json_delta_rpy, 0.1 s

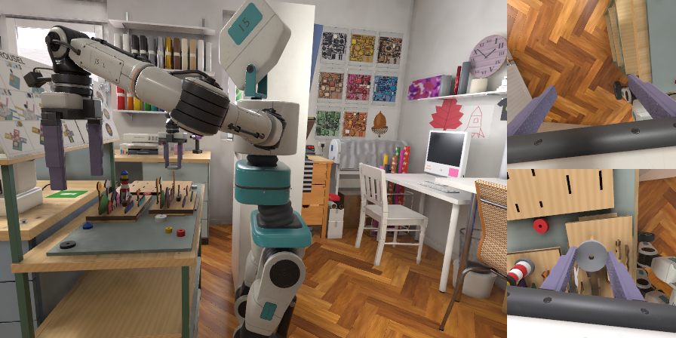R 452 -374 183, 0 1 -100, -99 16 0, 53. L 455 419 289, 0 0 -100, 0 -100 0, 128. Base. Camera 121 1007 416, -5 -98 -17, -100 4 4

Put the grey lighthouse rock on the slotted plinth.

{"right": {"position": {"x": -0.1, "y": -0.8, "z": -0.5}, "grip": 0.34}}
